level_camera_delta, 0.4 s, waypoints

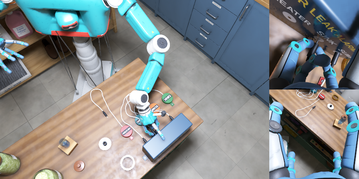R -540 757 541, 79 54 -30, -55 39 -74, 126, tips 0 -73 123, 72 0 123, 0 72 123, -72 0 123. L 86 1032 270, 36 74 -57, 42 -67 -60, 66, tips 0 97 106, 10 0 124, 0 17 79, -11 0 125. Base. Camera 1086, -1 90 45, 100 1 0

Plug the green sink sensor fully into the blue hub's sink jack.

R500500500 L502499497500500500499t500501500i486500493m500500500r514500493 B500500500
